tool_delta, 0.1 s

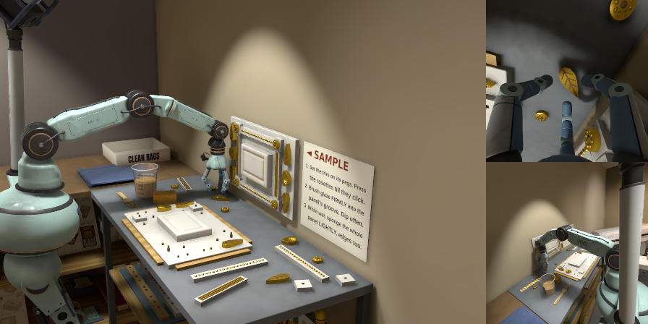R -101 701 2051, -1 100 -1, 96 1 28, 51, tips 0 -33 147, 29 17 147, -29 17 147. Base. Camera 755, 0 27 96, 100 -1 0

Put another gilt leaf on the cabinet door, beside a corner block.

R500499519500500509501t500500500i500500500m500500500 B500500500
